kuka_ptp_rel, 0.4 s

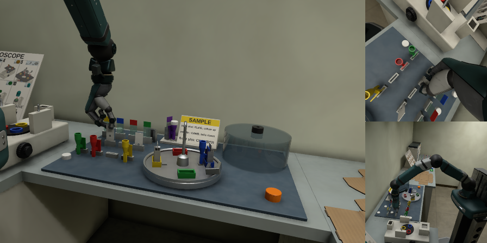R joints 12 54 78 48 -82, 606 -146 72, -21 -56 -80, 27 75 -60, 0, tips 17 43 119, 20 42 64, 4 45 117. Torso joints 728. Base. Camera -186 -270 313, 96 -12 -26, -10 -99 7

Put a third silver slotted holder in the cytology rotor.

PTP_REL {A1 2.46, A2 -7.09, A3 1.23, A4 5.72, A5 18.65}
SET_thumb({thumb_x -8.0, thumb_y 9.0, thumb_z -3.2})
SET_middle({middle_x 0.9, middle_y -3.6, middle_z -5.7})
